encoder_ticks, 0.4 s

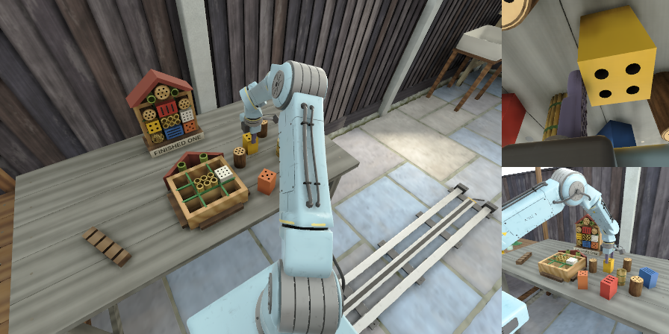R joints 35 54 21 79 -38 60 -111, 622 -247 78, 0 0 -100, 100 -7 0, 64. Torso joints 529. Base. Camera 7 143 716, 57 -35 -74, -53 -85 0
2449,2668,2283,2943,1621,2726,788,64,529,0,0,2048

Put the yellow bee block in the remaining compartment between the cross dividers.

2450,2668,2283,2942,1621,2726,788,36,529,0,0,2048
